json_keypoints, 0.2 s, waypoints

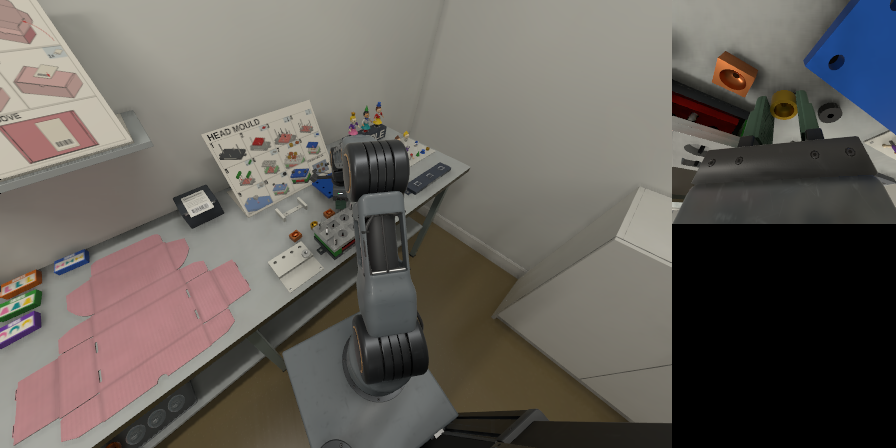R 543 -160 31, 0 0 -100, 85 -52 0, 30. Base. Head -27 49. Camera 10 131 611, 58 -30 -76, -45 -89 0
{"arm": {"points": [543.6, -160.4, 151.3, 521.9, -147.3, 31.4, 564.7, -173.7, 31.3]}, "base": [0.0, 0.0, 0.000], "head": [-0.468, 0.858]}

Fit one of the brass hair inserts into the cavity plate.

{"arm": {"points": [540.3, -158.8, 186.4, 531.6, -153.6, 66.4, 548.6, -164.2, 66.4]}}
